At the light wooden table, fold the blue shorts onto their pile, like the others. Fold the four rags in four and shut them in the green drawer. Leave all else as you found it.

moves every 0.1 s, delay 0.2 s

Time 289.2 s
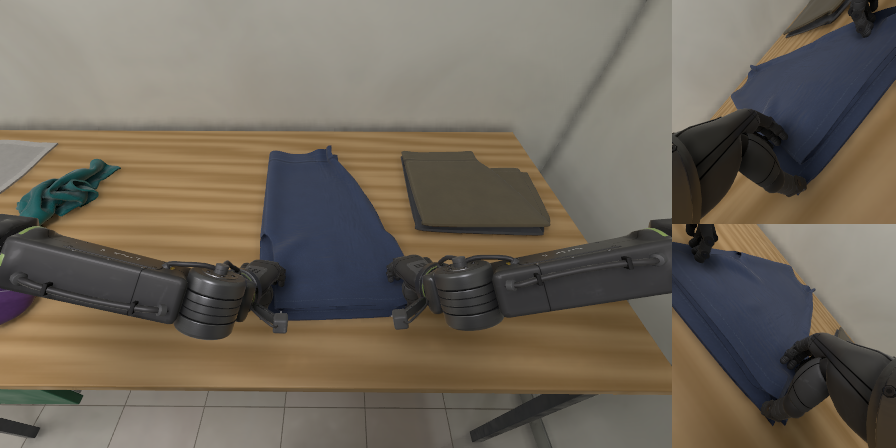C548 R531626322498600505473495596053t512505604i517570605m503571606r489571602l477570592e608555290 L473626319500600504479504402052t512494604i518430605m503429605r489430602l477431592e397555293 E500548

Rt500506501i500495500m500495500r500495500 Lt501495500i500505500m500505500r500505500l500505500
Ri500495500m500494499r500495500l500496500 Lt501495500i500505500m500505500r500505500l500505500
Ri500495500m500494500r500495500l500495500 Lt500495500i500505500m500505500r500505500l500505500
Rt501504500i500495500m500495500r500495500l500495500 Lt500495500i500505500m500505500r500505500l500505500
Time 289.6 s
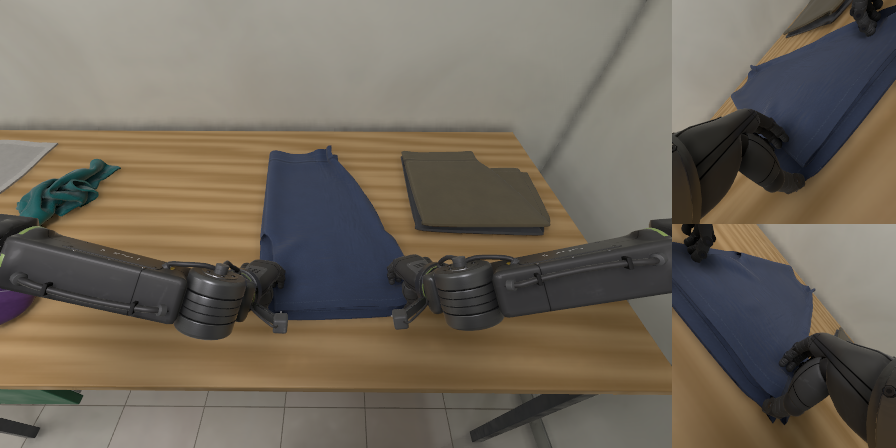C548 R531626322498600505473495596045t512508605i517565605m503566605r489565602l477565592e608555290 L473626319500600504479504402043t512490604i518434605m503435605r489437602l477438592e397555293 E500548

Ri500495500m500495500r500494500l500495500 Lt500495500i500505500m500505500r500505500l500505500
Ri500495500m500494500r500494500l500495500 Lt500495500i500505500m500505500r500505500l500505500
Rt500505500i500494500m500494500r500494500l500495500 Lt500495500i500506500m500505500r500505500l500505500
Rt500506500i500494500m500495500r500494500l500495500 Lt500495500i500506500m500505500r500505500l500505500
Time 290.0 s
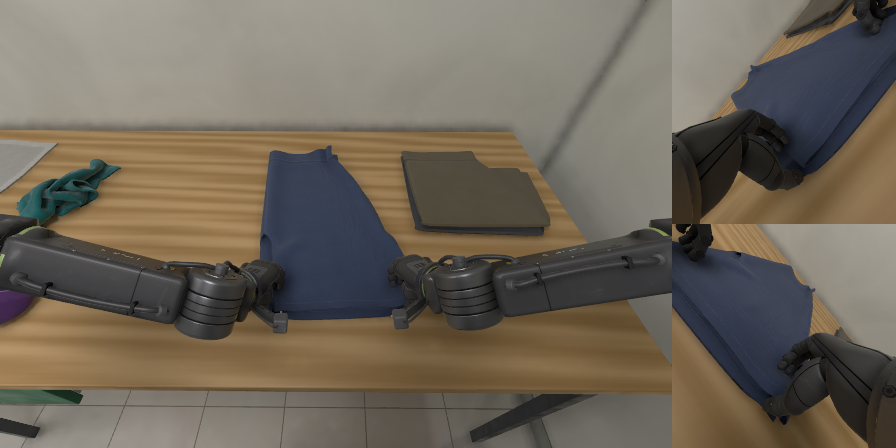C548 R531626322499600505473495596038t512509605i517559606m503560605r489558602l477559592e608555290 L473626319501600504479504402034t512485604i518437606m503441605r489443602l477444592e397555293 E500548

Ri500494500m500494500r500494500l500495500 Lt500495500i500506500m500505500r500505500l500506500
Rt501507500i500493500m500494500r500494500l500495500 Lt500495500i500507500m500505500r500505500l500506500
Rt501508500i500493500m500494500r500494500l500495500 Lt500494500i500508499m500505500r500505500l500506500
Ri500492499m500493499r500494500l500495500 Lt500494500i499509499m500505500r500505500l500506500
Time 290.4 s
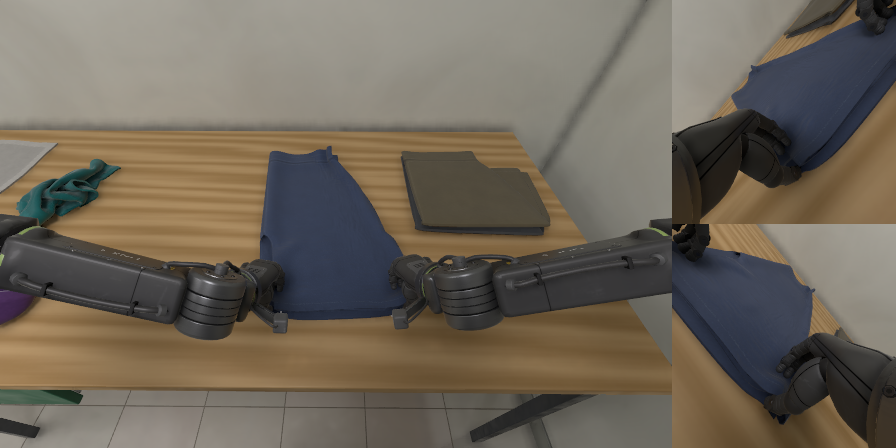C548 R531626322498600505473495596029t512512605i517554606m503555606r489551603l477553592e608555290 L473626319501600504479504402025t512481605i518441606m503447605r489449602l476450592e397555293 E500548

Rt500508499i500491499m500493499r500494499l500495500 Lt500494500i499509499m500506500r500505500l501506500
Rt500509499i500492499m500494499r500494499l500495500 Lt500494500i499508499m500506500r500505500l501506500
Ri500492499m500494500r500494500l500495500 Lt500494500i500503499m500506500r500505500
Rt500507500i500492498m500494500r500495500l500495500 Lt500493500m500506500r500505500
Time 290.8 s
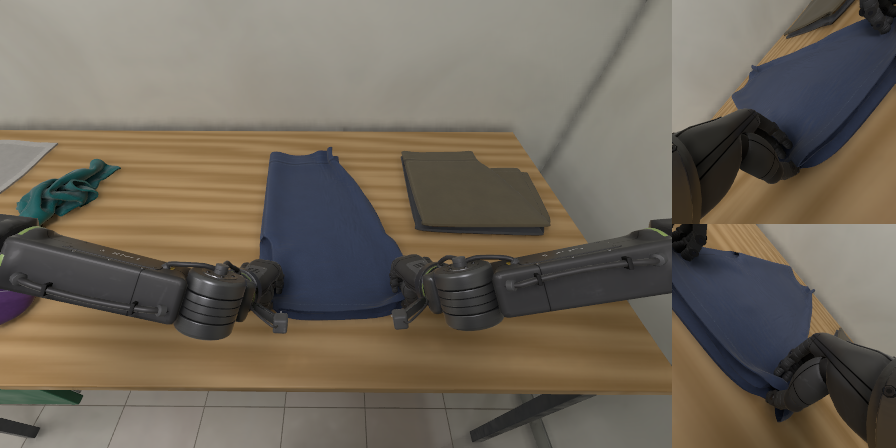C548 R531626322498600505473495596015t513520604i518547606m503548605r489544602l477547592e608555290 L473626319501600504479504402013t512475605i518446606m503453606r489455602l477458592e397555293 E500548

Rt500506500i500492498m500494500l500495500 Lt500493499m500506499r500506500
Rt500507500m500497499 Lt500492499m500507499
Rm500499499 Lt500491499
Rt501520494i498491496m501492496 Lt502482493i499510497m501507496r500498500l500498500
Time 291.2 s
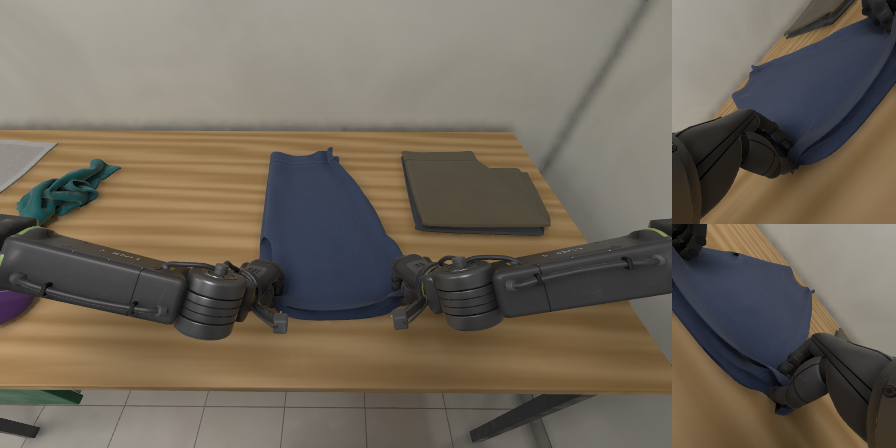C548 R531626322498600505473494596007t513523605i518541605m503545607r489539602l477541592e608555290 L473626319501600504479504402008t513471605i518446606m502457607r489461603l477460592e397555293 E500548

Rt504535485i497483492m501487495 Lt504466483i499519493m502511493r500499500l500499500
Rt506544475i497478487m502484492 Lt506457472i498525489m503515491
Rm502484492 Lt505461474
Rt506542475i497478487 Li498521490m501517491
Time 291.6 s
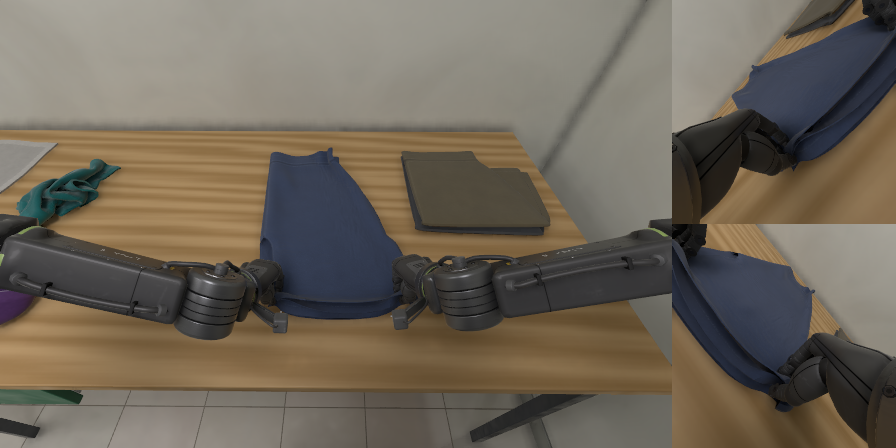C548 R530626322498600505473494596003t513526605i517539605m501544606r489539602l477540592e608555290 L473626319501600504479504402001t514466604i519450605m504456607r489461603l477459592e397555293 E500548

Ri496476486m503484492 Li497521490
hold
Rm502483491
Rt506542475m502482491
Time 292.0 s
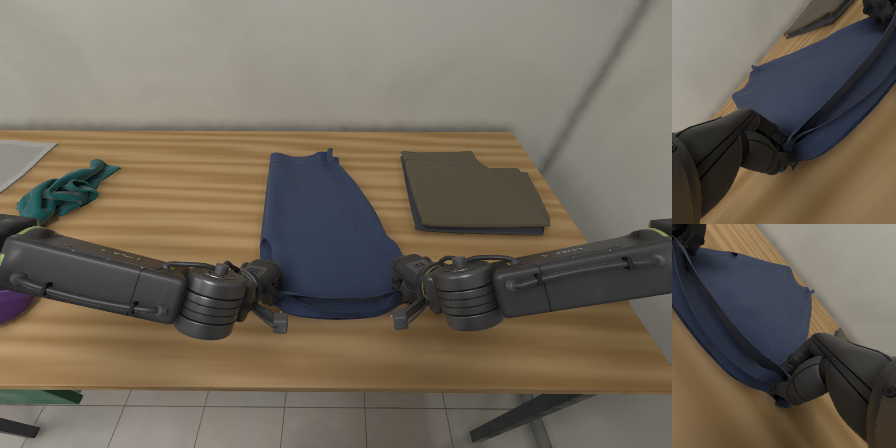C548 R531626322498600506473494596002t513527605i518540605m503544607r489539602l477540592e608555290 L473626319501600504479504402000t515465604i518450605m503456607r489461602l477459592e397555293 E500548

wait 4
L499501499
R501499499 L499497500
R501494499 L499493500
R500489500 L500488501
R500485500 L500484501
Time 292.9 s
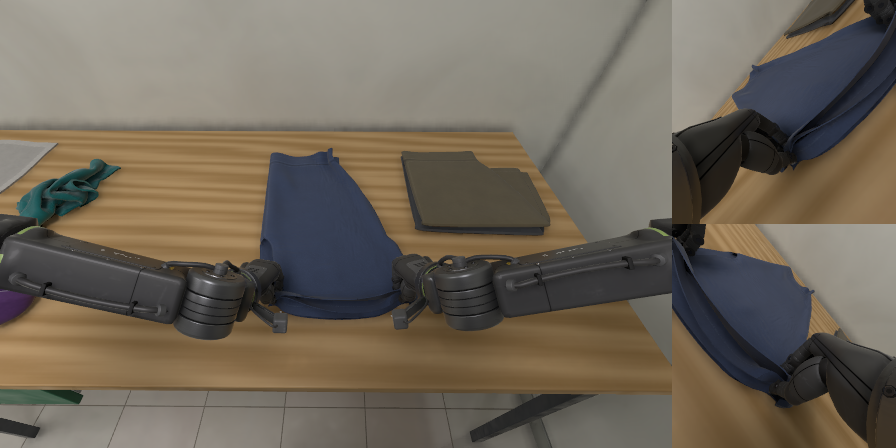C548 R531625322498600505473494596002t514527605i518540605m503544608r489539602l477540592e608554290 L473626319501600504479504402000t515465604i519450605m503456607r489461602l477459592e397554293 E500548

R500481501e500485499 L499480502
R500479501t505542475 L499478502
R499477501 L499477503501501499500
R500476502501500500500 L500477503
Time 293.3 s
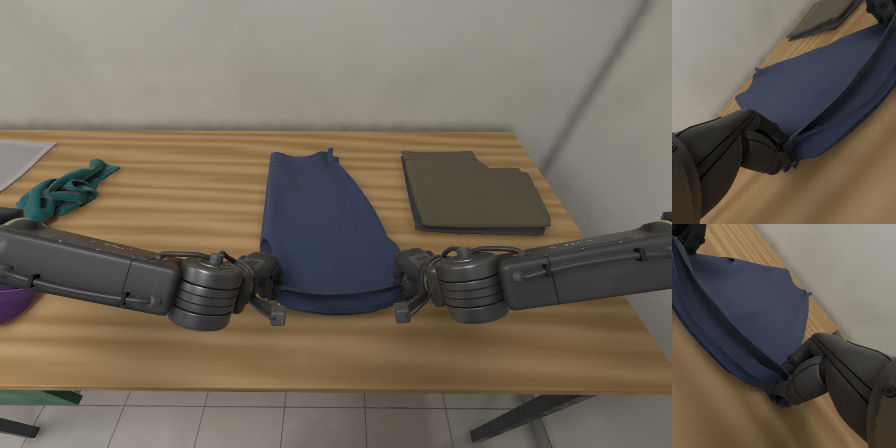C548 R531620322498600505473495596001t514528605i518541605m503543608r489539602l477540592e608550289 L473620320500600504479504402000t515465604i519450605m503456607r489461602l477459592e396550291 E500548

R500474503502500500500 L500475504502501499500e497484495
R500474503 L500474505503501500500
R500473504503499501500 L499473506503501500500
R500473504 L499473506503501499500
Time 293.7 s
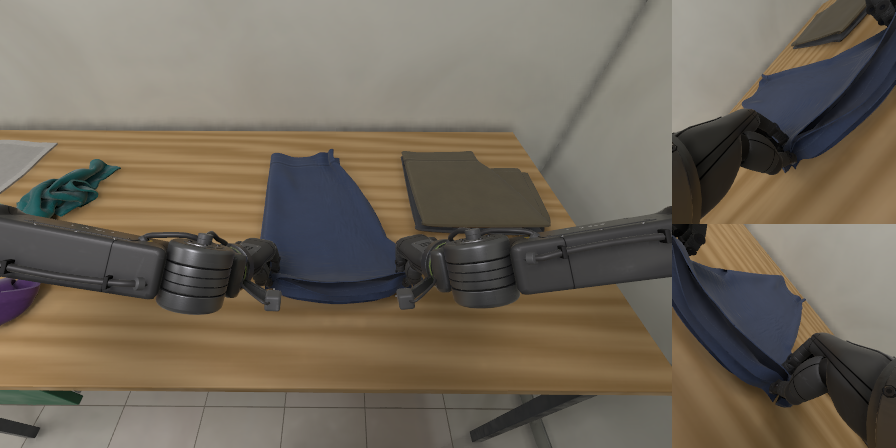C548 R531612323498600506473493596001t514528605i518541605m503543608r489539602l477540592e610545288 L473612322502600505478506403000t515465604i519450605m503456607r489461602l477459592e394545290 E500548

R500472505503500501500 L499473506503501499500
R500472505503500501500e500484495 L500473507503501499500
R500473506 L500473507503501499500
R501474506503500501500 L500473508503501499500
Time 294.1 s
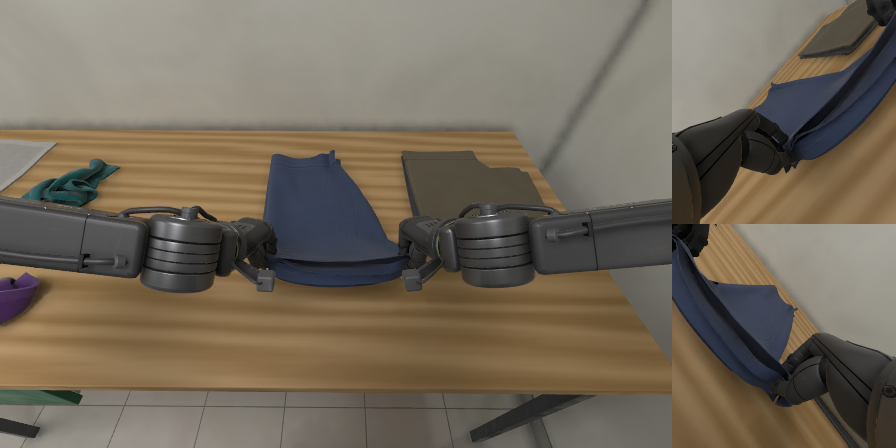C548 R530602325497600509473490596001t514528605i518541605m503543608r489539602l477540592e611541285 L472602324502600509477509403000t515465604i519450605m503456607r489461602l477459592e393541287 E500548

R501475507 L500475508503501499500e498487494
R501475507503500500500 L500476508503501500500
R500477507502500500500 L500477508503501500500
R500478506502500500500 L500478507
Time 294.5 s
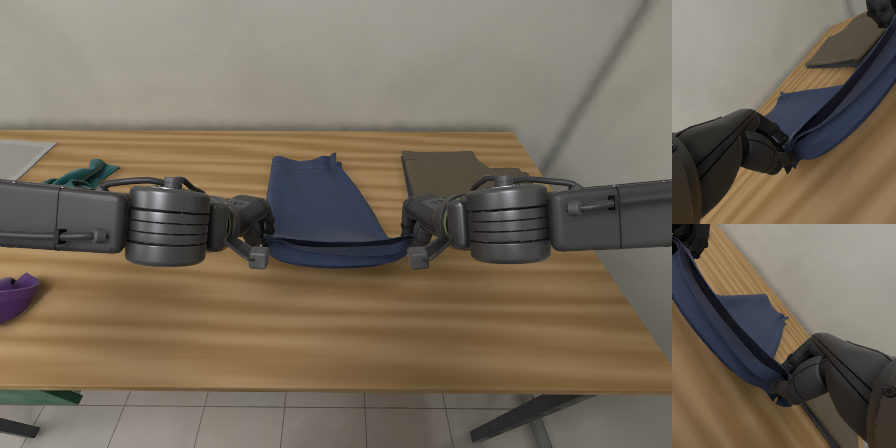C548 R531593328496599512473487595001t514528605i518541605m503543608r489539602l477540592e611536283 L473593327504599512476513404000t515465604i519450605m503456607r489461602l477459592e392536285 E500548

R500480506502500501500 L499480507502501499500
R500482506502500501500 L499482507502501499500
R501484505502500501500 L499484506502501499500
R501487504 L500487505
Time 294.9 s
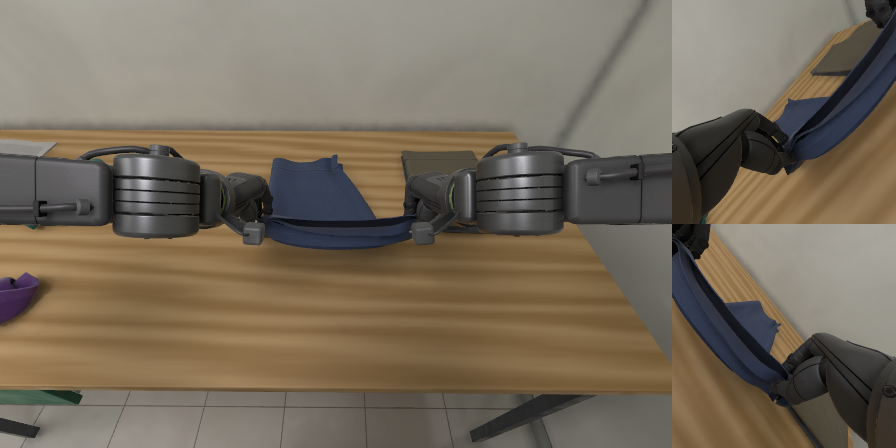C548 R531586331496599515473485595001t514528605i519541605m502543608r489539602l477540592e612533282 L473586331504599515475515404000t515465604i519450605m503456608r489461602l477459592e391533283 E500548

R501491502501500500500 L500491502
R500495500 L500495500501500500500
hold
hold
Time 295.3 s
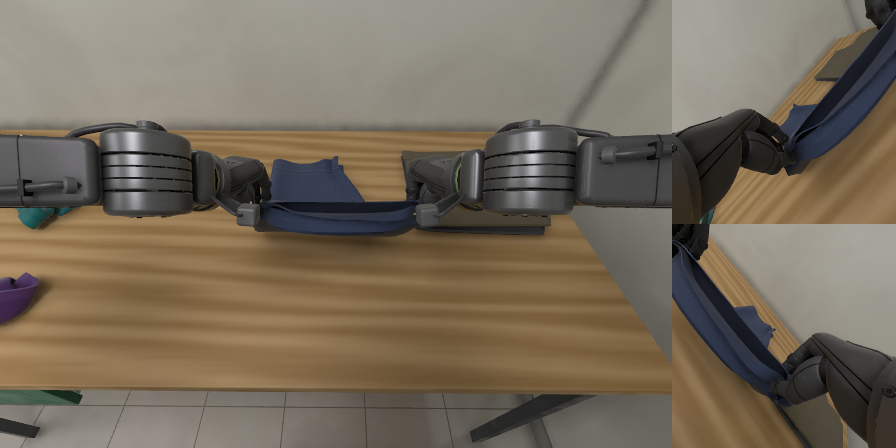C548 R531582332495599516473483595001t514528604i519541605m502543608r489539602l477540592e612532282 L472582332505599516474517405000t515465604i519450605m503456608r489461602l477459592e391532283 E500548

hold
L500500499
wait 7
R500497499e499495500 L500496499e501495500
R500493499e499491500 L500492499e501491500
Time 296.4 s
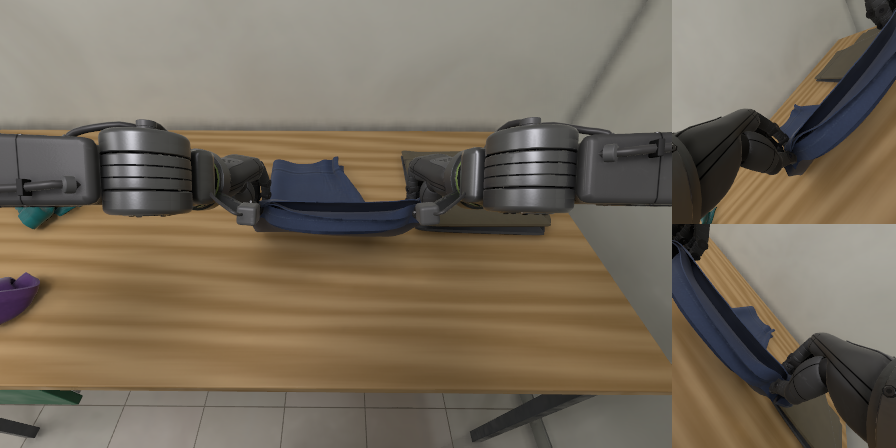C548 R531581332495599516473483595001t514528604i519541605m502543608r489539602l477540592e612532282 L472582332505598517474517405000t515465604i519450605m503456608r489461602l477459592e391532283 E500548

R500487499e499486500 L500487499e501486500
R500482499e500483500 L500482499e500483501
R500478499e500479500 L500478499e500479501
R500473499e500476500 L500473499e500476500
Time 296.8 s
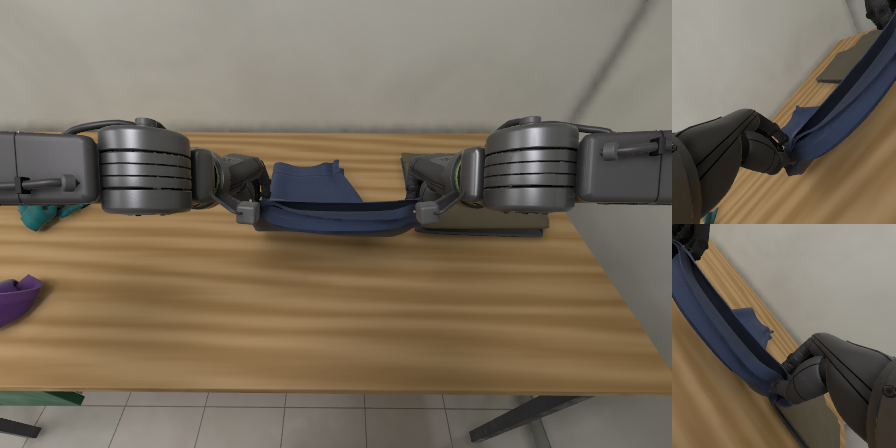C548 R531581332495599516473483595001t514528604i519541605m502543608r489539602l477540592e612531281 L472581333505598517474517405000t515465604i519450605m503456608r489461602l477459592e391531283 E500548

R500470498e500474499 L500470498e500474499
R500471498e500475499 L500471498e500475499
R500475498e500477500 L500475498e500477500
R500477499e500478501 L500477499e500478501
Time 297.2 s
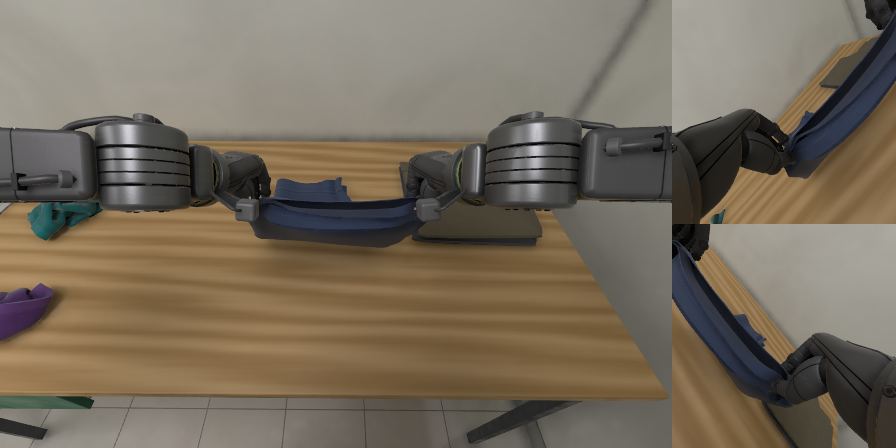C548 R531580332495599516473483595001t514528604i519541605m502543608r489539602l477540592e612531281 L473580332505598517474517405000t515465604i519450605m503456608r489461602l477459592e391531282 E500548

R501476499e500477501 L500476499e500477501
R501475499e500475500 L500474499e500475501
R500473499e500474500 L499473499e500474500
R500474499e499475501 L499474499e500475500
